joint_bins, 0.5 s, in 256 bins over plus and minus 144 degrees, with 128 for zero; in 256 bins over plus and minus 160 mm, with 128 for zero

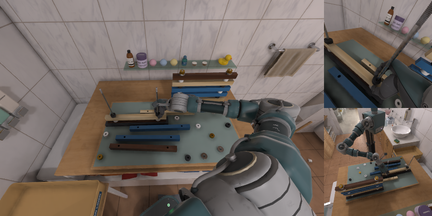R joints 25 71 -46 117 35 -49 75, 501 -258 953, 9 28 -95, 96 -27 2, 30, tips 15 25 124, 24 70 126, 6 71 125, -10 41 57, -22 41 52. Torso joints 802. Base. Head -32 50. Camera 118 -46 1520, 55 -34 -76, -53 -85 0

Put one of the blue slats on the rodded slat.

123 133 129 140 117 115 141 86 128 127 128 128 129 128 128 128 128 128 128 132 128 128 132 128 128 128 128 128 128
